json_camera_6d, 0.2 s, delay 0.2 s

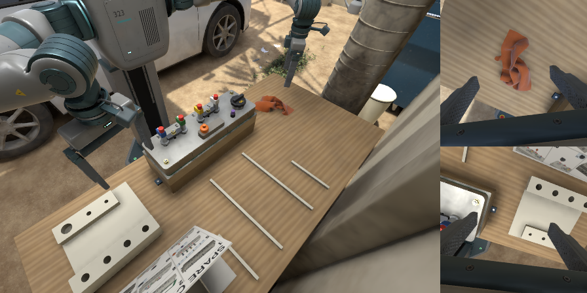R -228 40 506, -1 61 79, -57 65 -50, 128. L 292 -313 897, -1 62 79, -18 77 -61, 128. Base. Camera 1482, 1 -61 -79
{"right": {"position": [-0.228, 0.040, 0.506], "rotation": [0.819, 0.463, -0.340, -0.574, 0.646, -0.504], "gripper": 0.128}, "left": {"position": [0.292, -0.313, 0.897], "rotation": [0.984, 0.144, -0.103, -0.177, 0.773, -0.610], "gripper": 0.128}, "base": [0.000, 0.000, 0.000]}

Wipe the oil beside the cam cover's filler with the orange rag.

{"right": {"position": [-0.228, 0.040, 0.505], "rotation": [0.819, 0.462, -0.340, -0.574, 0.646, -0.504], "gripper": 0.128}, "left": {"position": [0.292, -0.330, 0.876], "rotation": [0.984, 0.147, -0.100, -0.178, 0.775, -0.607], "gripper": 0.128}, "base": [0.000, 0.000, 0.000]}
